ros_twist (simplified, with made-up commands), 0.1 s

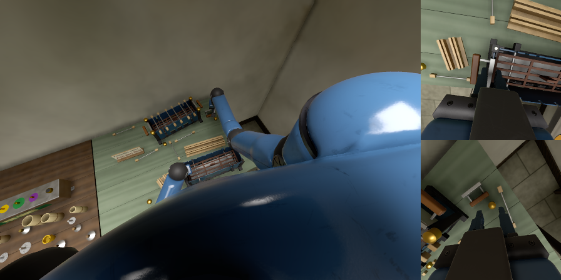R 637 -329 117, 23 -12 -97, -48 -88 0, 36. L 309 34 137, 21 -1 -98, -7 -100 0, 19. Base. Camera 86 -26 930, 39 -18 -90, -42 -91 0

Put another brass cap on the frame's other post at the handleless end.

right_twist: {linear: {x: -0.003, y: 0.001, z: -0.004}, angular: {x: 0.00, y: 0.00, z: 0.00}}
right_gripper: {position: 0.036}
left_twist: {linear: {x: 0.115, y: 0.006, z: 0.129}, angular: {x: 0.02, y: 0.04, z: 0.12}}
left_gripper: {position: 0.030}
cmd_vel: {linear: {x: 0.000, y: 0.000}, angular: {z: 0.00}}
